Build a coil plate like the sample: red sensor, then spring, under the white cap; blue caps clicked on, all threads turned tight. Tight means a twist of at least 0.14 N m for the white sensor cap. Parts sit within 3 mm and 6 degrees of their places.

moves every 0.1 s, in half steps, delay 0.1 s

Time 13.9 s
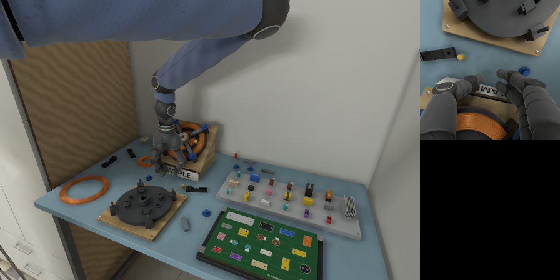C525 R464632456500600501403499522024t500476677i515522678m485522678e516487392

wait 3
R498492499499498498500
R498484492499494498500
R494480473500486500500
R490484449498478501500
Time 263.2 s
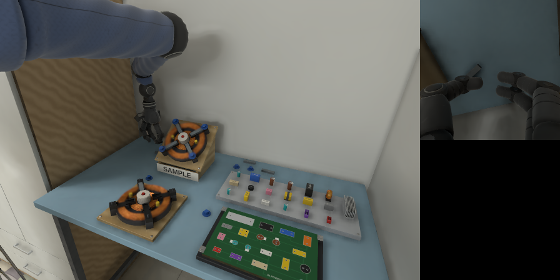C525 R435631521503600496433505574025t500475658i515523659m485523660e464505436

R515504485502536501500e583494454
R516504483502536499500e577480455
R515502481502538499500e580488452
R517504479502538501500e587504448
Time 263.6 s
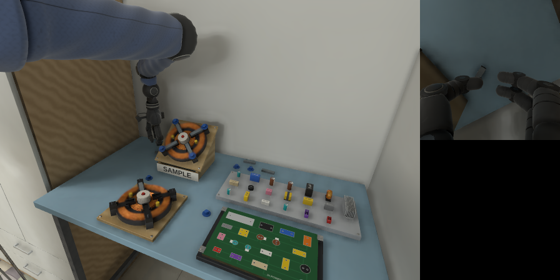C525 R439632518501600498456503590025t500475658i515523660m485523660e470505433

R517504481502538501500
R516506483502538501500
R513510488500534500500
R509510493500528500500
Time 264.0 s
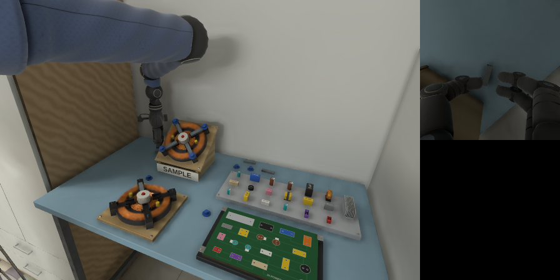C525 R443632514500600499484501599025t500475658i515523660m485523660e478507428

R503510497502518499500
R500512500502508499500
R500512500
hold
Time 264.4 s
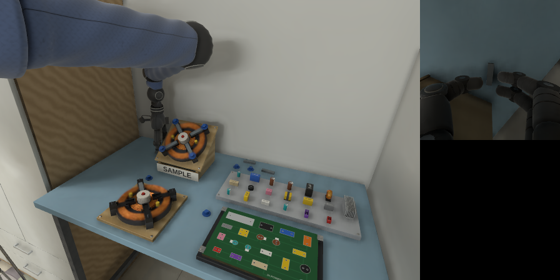C525 R444634513500600500499500600025t500475658i515523660m485523660e480510426

hold
R498502501
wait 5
R494510502500504500500
R492520502
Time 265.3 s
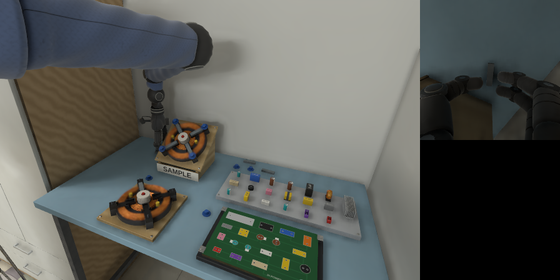C525 R445635513500600500499500600025t500475658i515523660m485523660e480511426

R494528502
R499526502
R498520501500502500500
R498514501
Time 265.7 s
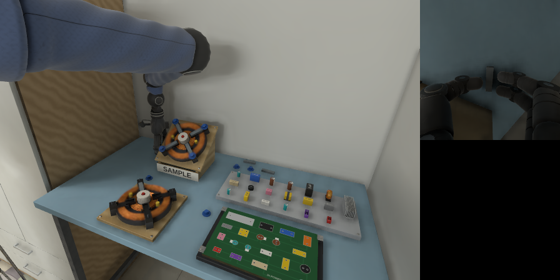C525 R444640513500600500501500600025t500475658i515523660m485523660e479514426

R498508501
hold
hold
Rt500505500i500496500m500495499
hold
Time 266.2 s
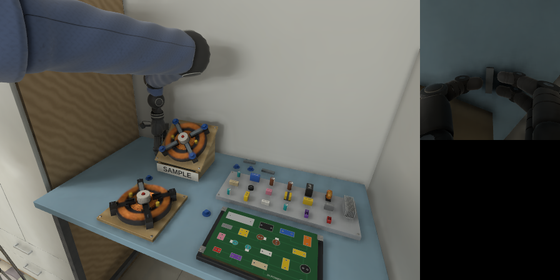C525 R444641513500600500501500600025t500475658i515523660m485523660e479515426

Rt500505500i500496501m500495500
Rt500503500i500496500m500495500
Rt500503500i500495500m500495500
Rt500503500i500495500m500495500
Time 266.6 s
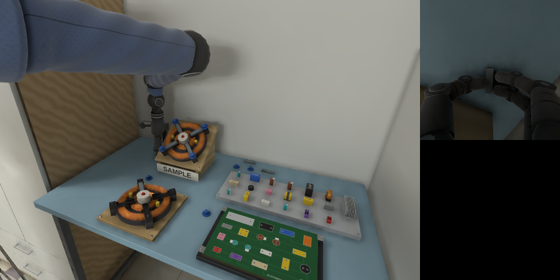C525 R444641513500600500501500600014t500481659i515518660m485516660e479515426

Rt500503500i500495500m500495500
Rt500504500i500495500m500495500
Rt500499500i500495500m500500501
Rt500501499i500499499m500499499
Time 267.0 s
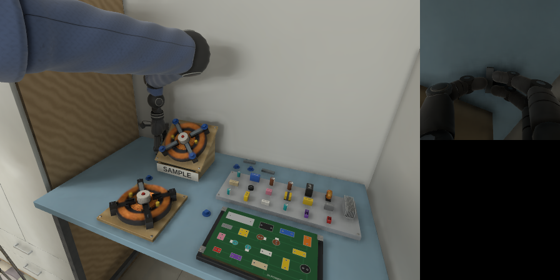C525 R444641513500600500501500600007t500483659i515513661m485513661e479515426

Rt500503498i500499498m500498498
Rt500505497i500498498m500496498
R498500501t500505497
R498492501t500505497i500496498
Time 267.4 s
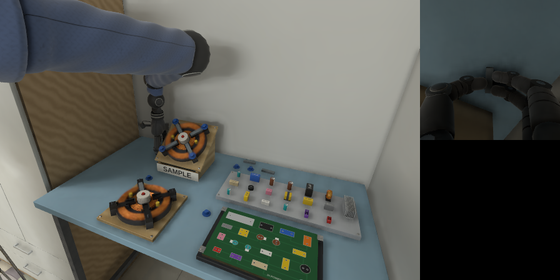C525 R444641513500600500501500600007t500483659i515513660m485513660e479515426

R498484501e546482472
R498480501
R498484501
hold
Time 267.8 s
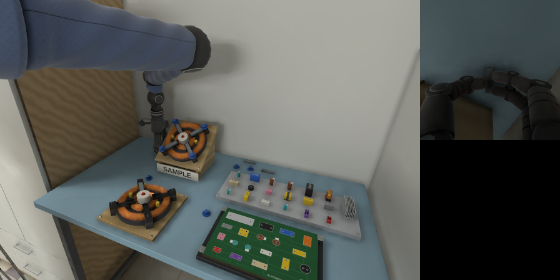C525 R444638513500600500501500600007t500483659i515513660m485513660e479512426

hold
hold
hold
R498488501
R496474495
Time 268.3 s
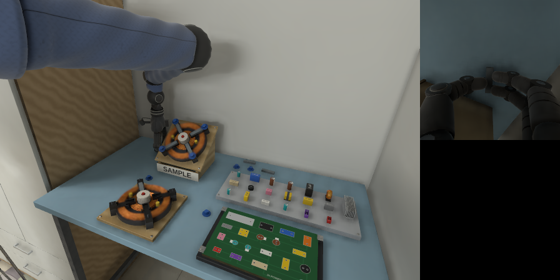C525 R444637513500600500501500600007t500483659i515513660m485513660e480512426

R492466471499496498500
R486468444498494499500
R471472419498492501500e591476433
R459478406500490500500e592480428
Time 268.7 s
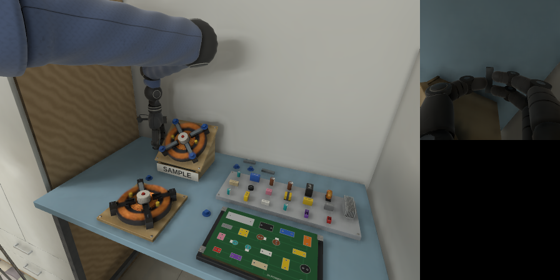C525 R443631507501600500499500600007t500483659i515513660m485513660e485508423

R451484402500488500500e584482430
R449488400498490501500e574458438
R452490397496490501500e570456439
R457492394496488501500e574480431
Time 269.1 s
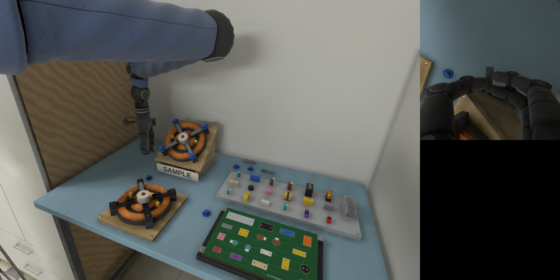C525 R434626486501600502491499600007t500483659i515513660m485513660e494501417

R477494390498488501500e585490418
R496494391498488501500
R519494393496488501500
R539496397496488501500
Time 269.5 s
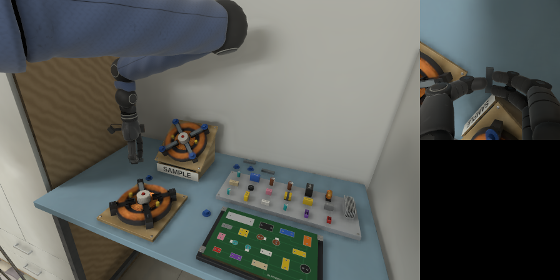C525 R429624462501600502482499598007t500483659i515513660m485513660e502498409

R557498407498488501500e609486363
R569500414498488501500e608482353
R575500420498490499500
R576504424498490499500
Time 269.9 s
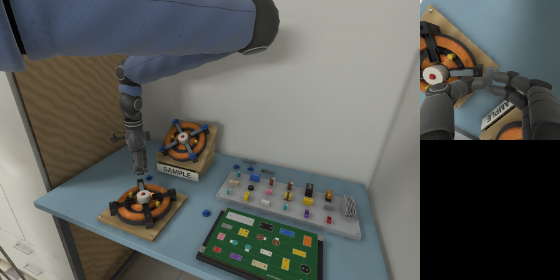C525 R441623442501600502474499596007t500483659i515513660m485513660e516495393

R574504425498490501500e594496332
R567508427498490501500e582496335
R548510441498492499500
R525514457498494499500
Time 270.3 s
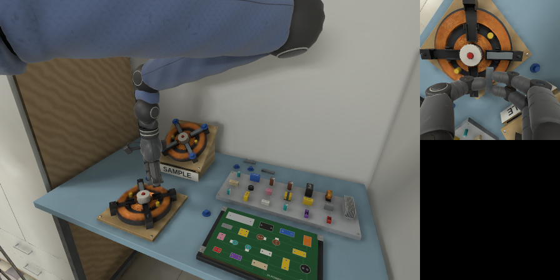C525 R457624425501600501466499594007t500483659i515513660m485513660e528493372

R509514479
R500514494
R498510501
hold
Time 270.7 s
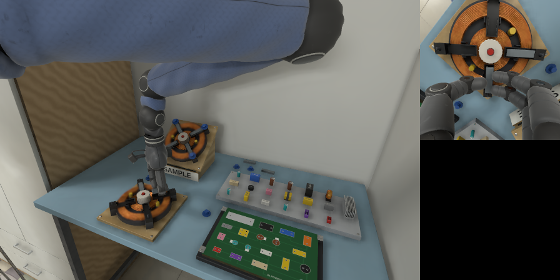C525 R461627419501600501464500593007t500483659i515513660m485513660e531495366

hold
hold
hold
hold
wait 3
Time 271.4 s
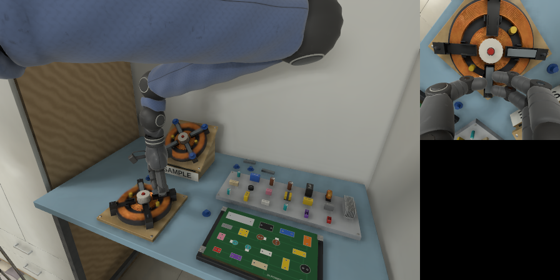C525 R461627419501600501464500593007t500483659i515513660m485513660e531495366

R496502501502500499500
R496504501
R496506499
R496510501
R499508502
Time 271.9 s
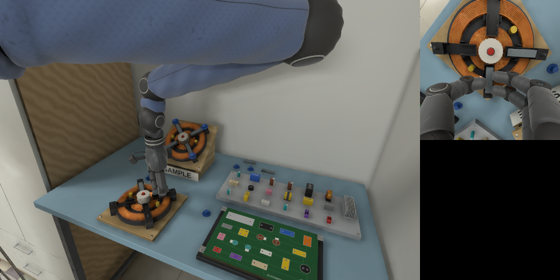C525 R461628419501600502464499593007t500483659i515513660m485513660e531496366

R501506504
R501506504
R499508502
R496508501
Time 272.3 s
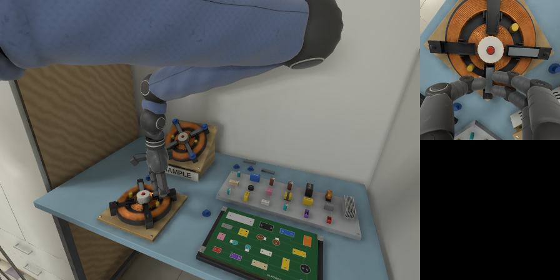C525 R462629419501600502464499593007t500483659i515513660m485513660e531497366

hold
R496504501
hold
hold
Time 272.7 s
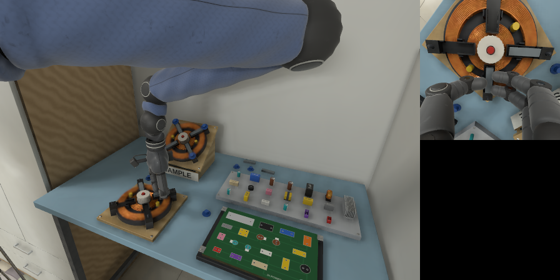C525 R462630419501600502464499593007t500483659i515513660m485513660e531497366

hold
Rt500503499i500498499m500498499
Rt500501500i500499500m500499500
Rt500498500i500502500m500502500
Rt500497500i500503500m500503500
